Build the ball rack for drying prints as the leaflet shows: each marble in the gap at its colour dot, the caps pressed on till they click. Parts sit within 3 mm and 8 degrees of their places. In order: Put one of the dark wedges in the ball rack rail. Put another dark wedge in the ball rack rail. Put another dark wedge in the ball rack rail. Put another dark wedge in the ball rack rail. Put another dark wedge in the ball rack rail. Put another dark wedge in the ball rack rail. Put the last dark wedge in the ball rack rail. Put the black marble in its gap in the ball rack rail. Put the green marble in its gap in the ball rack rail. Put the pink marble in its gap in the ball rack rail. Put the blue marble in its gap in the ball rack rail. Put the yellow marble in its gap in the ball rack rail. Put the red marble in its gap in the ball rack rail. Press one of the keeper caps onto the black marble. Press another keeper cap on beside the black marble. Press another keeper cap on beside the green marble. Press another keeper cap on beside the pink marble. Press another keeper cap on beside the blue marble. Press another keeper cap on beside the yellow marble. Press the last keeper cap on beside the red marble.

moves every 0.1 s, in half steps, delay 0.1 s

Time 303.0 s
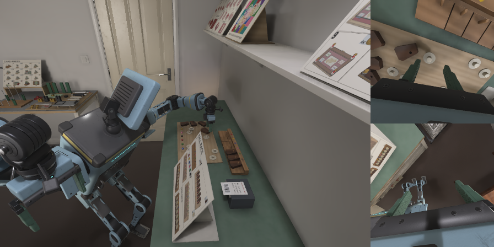C530 R419604322499600500453499412110e349579333 L537675535501600500514500401058e470641570

L417502607
L416504605
Re499500502 L416506605500502503500e394498532
Re498500503 L420512600e391470527
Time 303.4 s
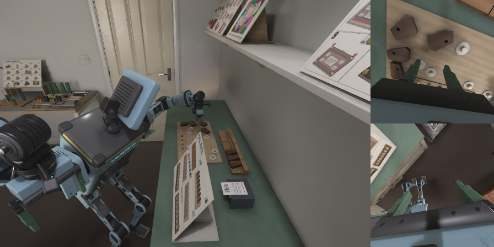C530 R419604322499600500453499412110e349579334 L519677558500600499513499401058e447645579

L425520594502502501500e394450516
L433530582e410464508
L446538569
L461536551
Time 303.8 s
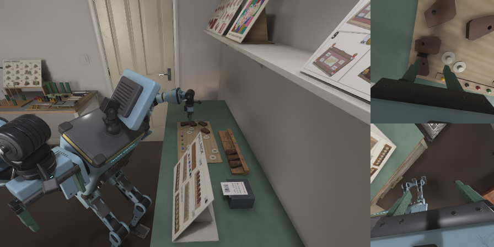C530 R419604322499600500453499412110e349580334 L506682574500600500513500401058e431638581

L474528533
L488514516
hold
hold
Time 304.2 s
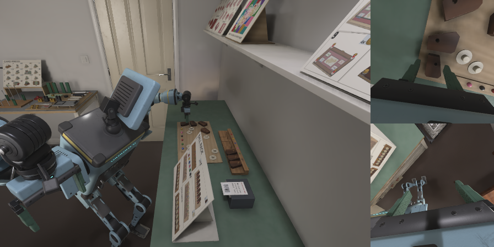C530 R419604322499600500453499412110e349579334 L501687580500600500513500401058e423638581

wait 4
L501506496
L503514492
L503526492
L504534495500498500500e500508500
L501530498e500510500
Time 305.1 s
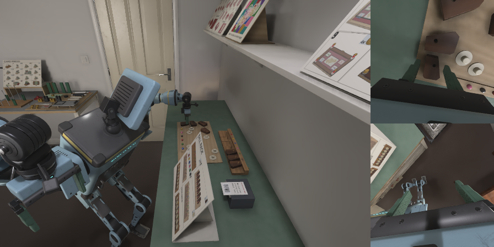C530 R419604322499600500453499412110e349579334 L501690579500600500513500401058e424639581

L501520498
L500510500
hold
hold
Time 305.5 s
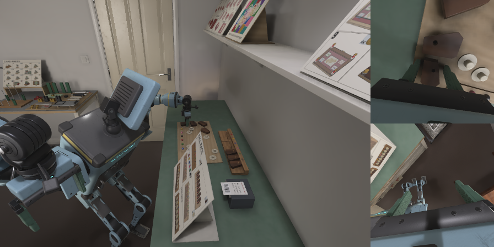C530 R419604322499600500453499412110e349579334 L502695579500600500514500401058e424640581

L500500500500500500460
L500500500500500500460
L500500500500500500460
L500500500500500500460
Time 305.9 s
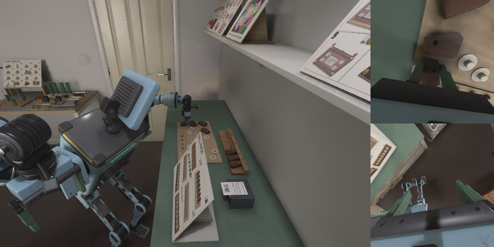C530 R419604322499600500453499412110e349579334 L502695579500600500514500401039e424640581

hold
hold
L500486500
L501470498
L506448492
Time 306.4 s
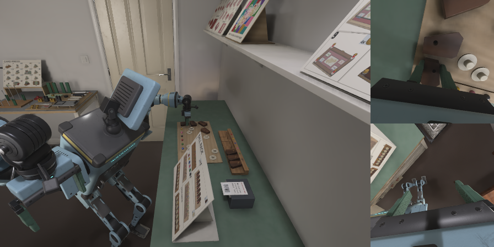C530 R419604322499600500453499412110e349579334 L502694579500600500514500401038e424640581

L516434482e520492500
L538440458500502500500e546494500
L562456434e571480497
L579470415502504501500
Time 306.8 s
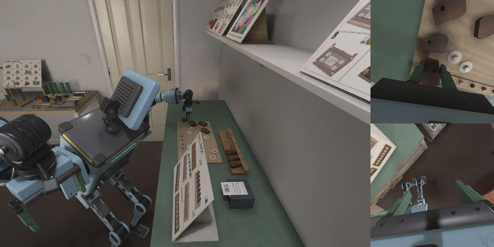C530 R419604322499600500453499412110e349579334 L506681574500600500513500401038e429638581

L585484407
L590492403501504498500
L590498403
L589500402498502499500
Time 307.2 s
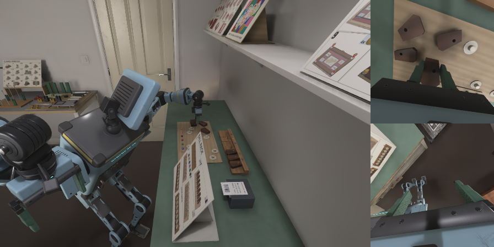C530 R419604322499600500453499412110e349579334 L524676555500600501511501401038e451635578

L589500402498504499500
L588502403
L590502403500504500500
L590502403e595512420
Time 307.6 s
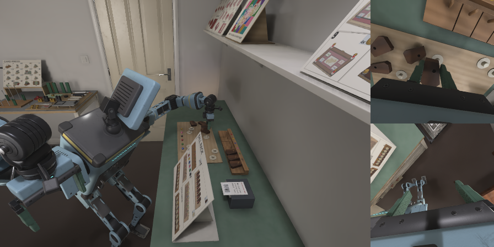C530 R419604322499600500453499412110e349579334 L543676533500600500508500400038e475640566

L589504402500504497500e589502412
L585506407500504497500e577502408
L581512411500504500500e570500400
L574518421
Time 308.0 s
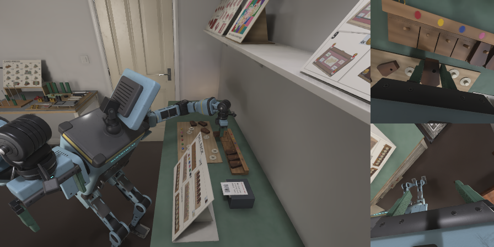C530 R419604322499600500453499412110e349579334 L564677510499600500505500400038e500642541

L563522432501502498500
L545518452500502497500
L526510472
L513504490
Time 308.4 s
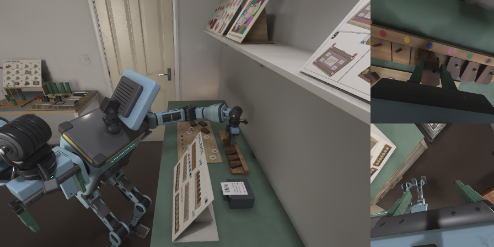C530 R419604322499600500453499412110e349579334 L576681496500600500504500400038e507642526

hold
hold
hold
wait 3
L500504500
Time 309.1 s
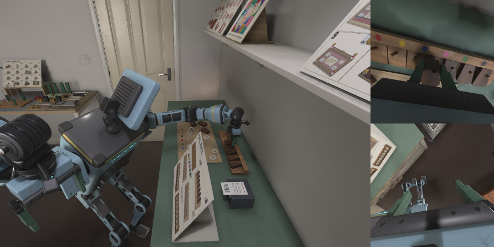C530 R419604322499600500453499412110e349579334 L577681496500600500504500400038e507641525

L500508500
L500510500500498500500
L500510500499496502500
L500510500
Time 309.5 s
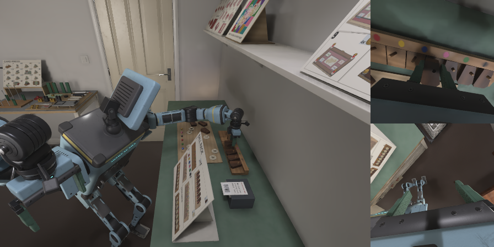C530 R419604322499600500453499412110e349579334 L577683496500600500505500400038e507642525

L500512500
L500512500
L500512500
L500510500
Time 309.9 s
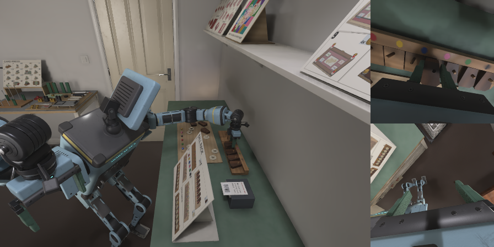C530 R419604322499600500453499412110e349579334 L577685496500600500506500400038e507643525

L500510500
L500512500
L499512502
L500510500
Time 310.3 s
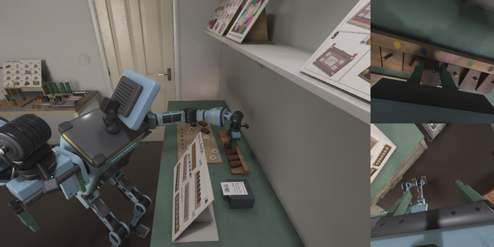C530 R419604322499600500453499412110e349579334 L577688496500600500506500400038e507645526

L500510500
L500512500
L500510500
L500506500
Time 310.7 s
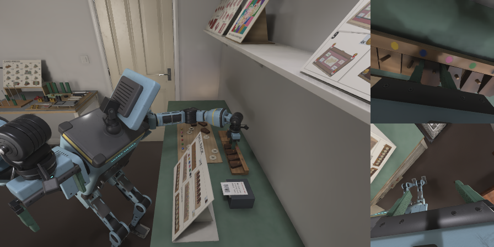C530 R419604322499600500453499412110e349579334 L577691496500600500506500400038e507645526

hold
hold
L500504500500500500510
L500504500500500500507
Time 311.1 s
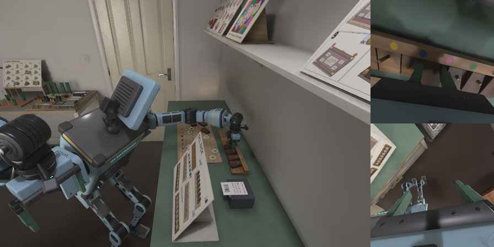C530 R419604322499600500453499412110e349579334 L577691496500600500506500400040e507646526

hold
L500498500
L500494500
L500484500
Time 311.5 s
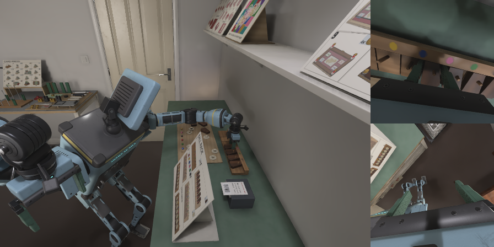C530 R419604322499600500453499412110e349579334 L577691496500600500506500400045e507646526

L499470502
L496448505
L489436514500506500500
L470448542500526500500
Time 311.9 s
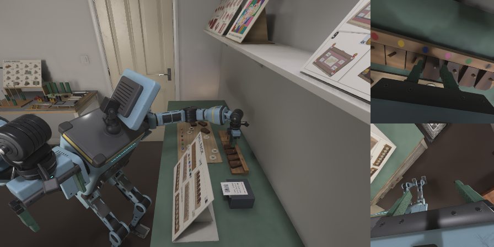C530 R419604322499600500453499412110e349579334 L577682496500600500505500400045e507643526

L450470570502546501500
L434484591502558501500
L426492599499564502513
L423498602499566502500
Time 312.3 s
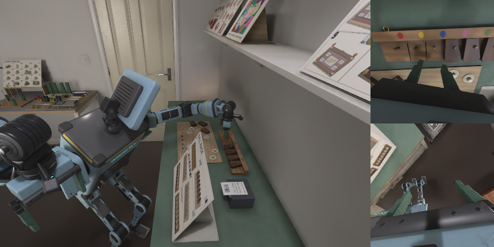C530 R419604322499600500453499412110e349579334 L563676515500600501464501407055e495641547

L424504601499566502500
L428516596500562503500
L434530588500556503500
L443540577500548503500
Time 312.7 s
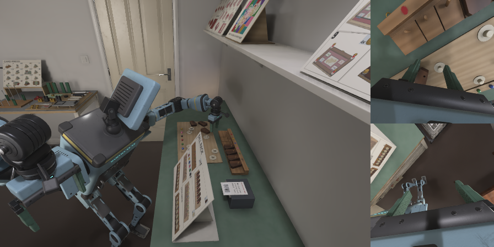C530 R419604322499600500453499412110e349579334 L548680536500600501426501433058e477641565

L452542562499538502500
L468532541500526500500
L482518524500516500500
L493508509
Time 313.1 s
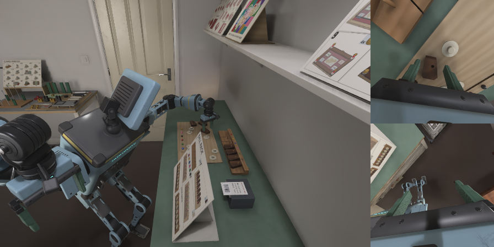C530 R419604322499600500453499412110e349579334 L540687545501600501414501449058e468639571

hold
hold
L500500500
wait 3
L500506503
L502514504
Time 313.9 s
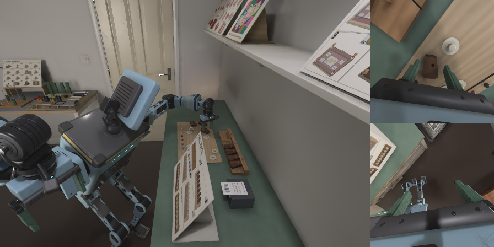C530 R419604322499600500453499412110e349579334 L540687546500600500413500451058e466639572

L502524504500498500500
L502530501
L500526503
L500516500
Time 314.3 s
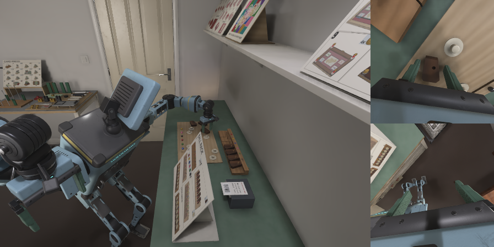C530 R419604322499600500453499412110e349579334 L540693547500600500414500450058e466639572

L500508500
hold
hold
L500500500499500502460
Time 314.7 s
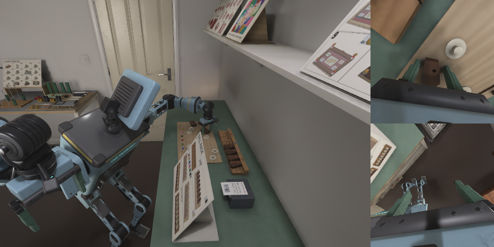C530 R419604322499600500453499412110e349579334 L540694547500600500414500450058e466639572

L500500500499500502460
L500500500500500500460
L500500500500500500460
L500500500500500500490
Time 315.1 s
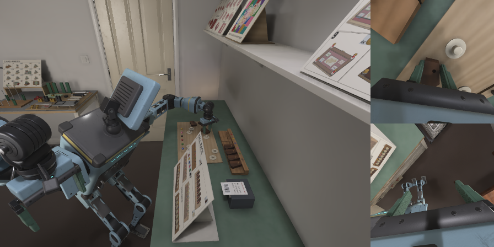C530 R419604322499600500453499412110e349579334 L540694547500600500414500450039e467639572

L500500500500500500490
L500500500500500500490
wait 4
L500488500
L501472498
L505450494501496498500
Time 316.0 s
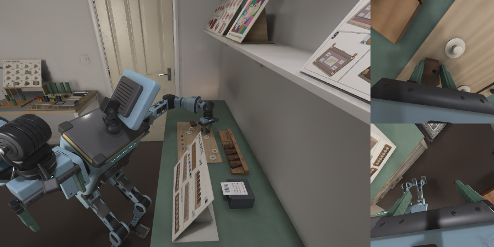C530 R419604322499600500453499412110e349579334 L540691547500600500414500450038e467639572

L514436485500488500500
L538438461500470500500
L561454438500450500500
L579472422503434500500e592510434
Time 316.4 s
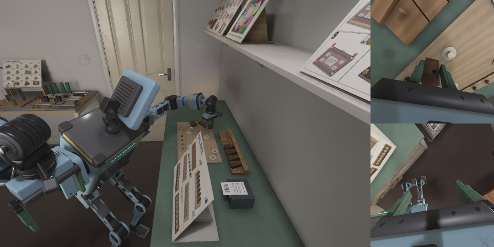C530 R419604322499600500453499412110e349579334 L548679539500600500427500432038e477641565

L586486412503428500500e594504418
L587498411501426498500e587502411
L583512415501428498500e578504406
L574518424501436498500
